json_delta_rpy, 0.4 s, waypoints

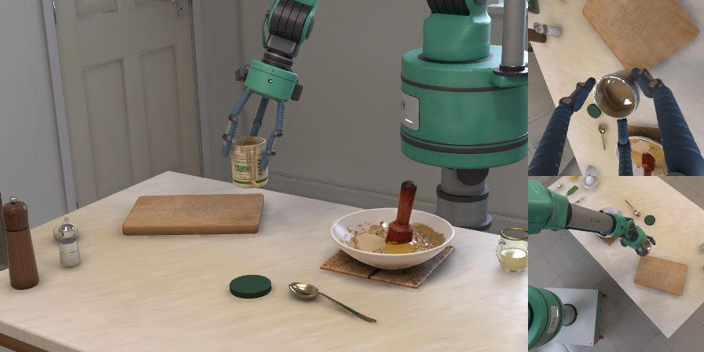R 660 419 173, 38 11 -92, -20 -96 -20, 81. Camera 903 2176 726, -15 -94 -32, -98 17 -4

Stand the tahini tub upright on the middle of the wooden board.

{"arm": {"position": {"x": 93.1, "y": -103.5, "z": -39.9}, "rotation": {"roll": -0.3, "pitch": -0.4, "yaw": -20.0}, "grip": 0.56}}
